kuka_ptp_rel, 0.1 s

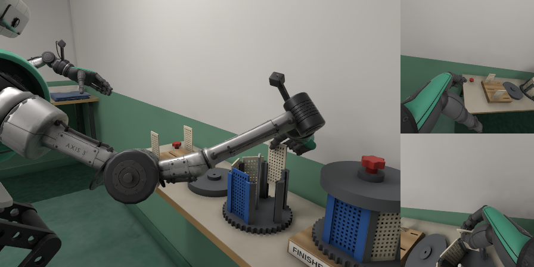R joints 54 45 17 58 71 -87 1, 600 -498 176, 15 71 -68, 98 -20 1, 0, tips 15 37 124, 24 52 125, 6 52 125, -10 43 56, -22 42 51. L joints -14 81 39 121 112 -51 39, 473 242 262, -1 -76 -64, -100 0 2, 96, tips 15 12 123, 21 -106 124, 4 -106 125, -13 -107 122, -28 -104 102. Torso joints 191. Base. Camera -35 -868 413, 67 69 -28, 71 -70 -1

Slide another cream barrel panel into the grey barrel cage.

R: PTP_REL {A1 -0.94, A2 -0.38, A3 0.37, A4 -0.24, A5 0.11, A6 0.63, A7 -0.85}
R: GRIP(0.0)
